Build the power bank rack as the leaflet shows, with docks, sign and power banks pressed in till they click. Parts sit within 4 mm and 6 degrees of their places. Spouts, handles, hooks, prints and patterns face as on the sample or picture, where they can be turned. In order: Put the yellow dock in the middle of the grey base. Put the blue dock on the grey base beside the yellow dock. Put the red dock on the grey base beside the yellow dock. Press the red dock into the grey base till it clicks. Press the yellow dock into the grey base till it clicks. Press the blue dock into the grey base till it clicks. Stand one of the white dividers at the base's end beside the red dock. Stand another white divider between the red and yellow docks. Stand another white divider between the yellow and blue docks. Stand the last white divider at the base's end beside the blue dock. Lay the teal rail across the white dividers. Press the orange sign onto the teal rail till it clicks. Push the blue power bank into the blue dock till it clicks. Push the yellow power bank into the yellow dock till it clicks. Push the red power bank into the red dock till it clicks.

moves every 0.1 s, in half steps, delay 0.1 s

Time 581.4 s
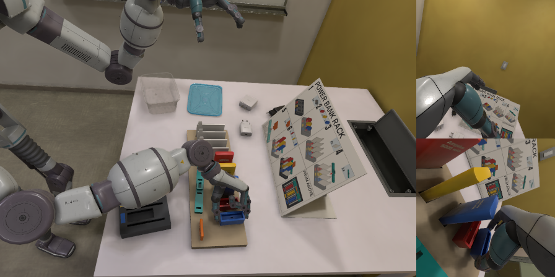C548 R541701351508579439599499513050t521510653i521605655m509554581e412654321 L522596453550554432414522454119t521514652i530370654m506370654e423675506

R418438498497496497500t501520499
R403450499498496496500t501520499i502481499m500501499
R394470501497498497500t501518499i501482499e443514438
R390486503495498496500i501483499e440514441
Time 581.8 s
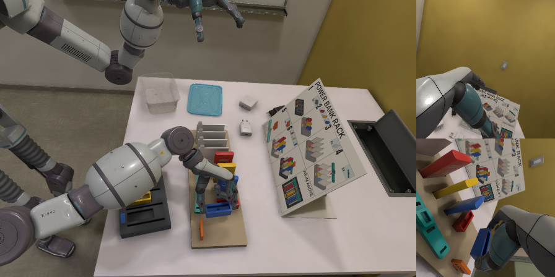C548 R523689351513577438599496516051t521509653i522605655m509555579e401656307 L522596453550554432414522454119t521514652i530370654m506370654e423675506

R388498502495496496500t501517499e436516445
R388508502495496496500i502484499e435520450
R388514502497496497500e434518454
R388522502497498497500e433518459
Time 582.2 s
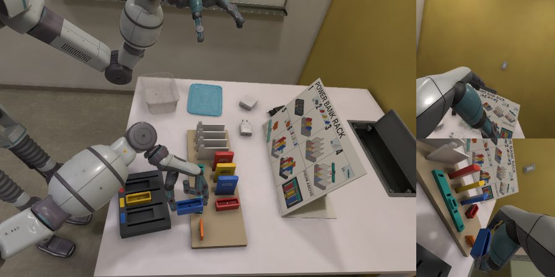C548 R500689352519575436598493520051t521509653i521605655m509555579e387660295 L522596453550554432414522454119t521514652i530370654m506370654e424675506

R389524500495498496500e432516463
R390532503494496498500e432516466
R397534504497496497500e434514470
R411534503497498497500
